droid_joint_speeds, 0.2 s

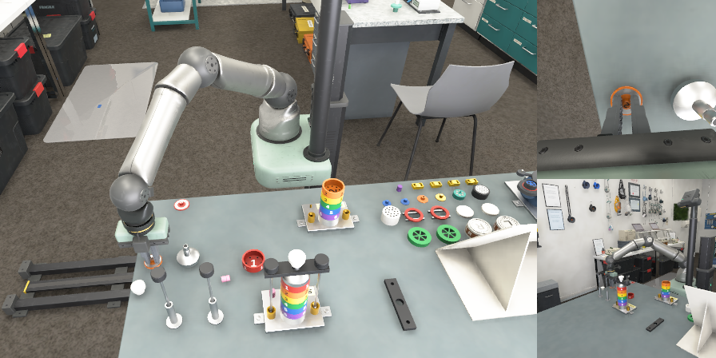R joints -41 53 25 67 -22 64 -23, 421 532 18, 0 0 -100, -100 0 0, 11. Torso joints 437. Camera 188 1133 789, -7 -74 -66, -100 10 0

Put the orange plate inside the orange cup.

[0.01, -0.11, 0.03, -0.03, 0.04, 0.14, -0.01, 0.93, 0.000]
